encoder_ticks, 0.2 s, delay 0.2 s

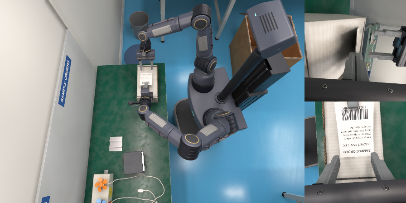R joints -33 16 -53 98 21 69 -108, 436 -248 942, 10 43 -90, 99 -17 3, 56. L joints 6 52 38 90 28 43 -10, 459 -136 929, -17 -91 -38, -6 -37 93, 0. Torso joints 399. Base. Camera 466 361 1960, -2 -35 -94, -98 19 -5
1673,2229,1444,3168,2288,2834,822,56,2117,2639,2482,3073,2370,2538,1930,0,399,0,0,2048

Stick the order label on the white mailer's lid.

1666,2262,1475,3214,2324,2754,831,56,2128,2657,2480,3081,2367,2528,1909,0,399,0,0,2048
